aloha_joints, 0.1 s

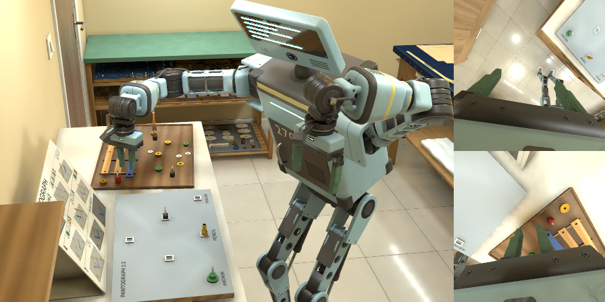R joints 103 49 -77 85 84 -95 5, 558 -336 108, 0 0 -100, 49 -87 0, 28. L joints 1 132 34 85 128 -99 18, 452 418 389, 0 0 -100, 0 -100 0, 110. Torso joints 445. Base. Camera 1302 1205 1067, -53 -70 -47, -80 60 1
[0.022, 2.303, 0.598, 1.476, 2.239, -1.725, 0.314, 1.00, 1.805, 0.861, -1.351, 1.479, 1.464, -1.661, 0.093, 0.26, 0.445, 0.000, 0.000, 0.000]

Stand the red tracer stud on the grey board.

[0.020, 2.302, 0.598, 1.475, 2.238, -1.724, 0.313, 1.00, 1.779, 0.906, -1.346, 1.392, 1.449, -1.630, 0.030, 0.26, 0.445, 0.000, 0.000, 0.000]
